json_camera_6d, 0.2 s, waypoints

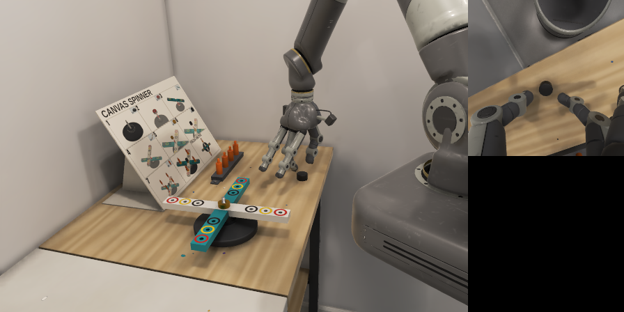R 193 13 1101, 6 92 38, -75 30 -59, 44, tips 0 -35 176, 30 124 157, 0 32 178, -30 125 157. Base. Camera 508, -6 -92 -39
{"arm": {"position": [0.193, 0.013, 1.101], "rotation": [0.656, 0.253, -0.711, -0.753, 0.295, -0.589], "gripper": 0.044, "thumb": [0.000, -0.035, 0.176], "index": [0.030, 0.124, 0.157], "middle": [0.000, 0.032, 0.178], "ring": [-0.030, 0.125, 0.157]}, "base": [0.000, 0.000, 0.000]}

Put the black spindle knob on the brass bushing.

{"arm": {"position": [0.195, 0.025, 1.104], "rotation": [0.655, 0.254, -0.712, -0.753, 0.295, -0.588], "gripper": 0.044, "thumb": [0.000, -0.035, 0.176], "index": [0.030, 0.125, 0.157], "middle": [0.000, 0.033, 0.178], "ring": [-0.030, 0.124, 0.157]}, "base": [0.000, 0.000, 0.000]}
